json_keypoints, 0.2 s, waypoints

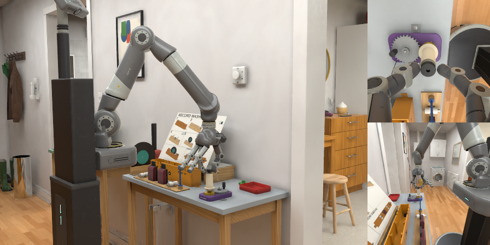R 401 -277 137, 0 0 -100, -100 7 0, 28, tips 0 -27 176, 30 125 157, 0 25 178, -30 125 157. Camera -768 -1559 501, 62 78 -9, 78 -63 -1
{"arm": {"points": [400.4, -277.7, 257.3, 424.7, -278.9, 137.3, 376.6, -275.6, 137.2], "thumb": [0.0, -26.9, 175.9], "index": [30.3, 124.5, 156.7], "middle": [0.0, 24.7, 178.1], "ring": [-30.3, 124.8, 156.9]}}

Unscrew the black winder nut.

{"arm": {"points": [400.8, -276.6, 257.1, 422.4, -288.0, 137.2, 380.0, -264.6, 137.1], "thumb": [0.0, -26.8, 175.8], "index": [30.3, 123.8, 157.0], "middle": [0.0, 24.8, 178.1], "ring": [-30.3, 124.2, 156.7]}}
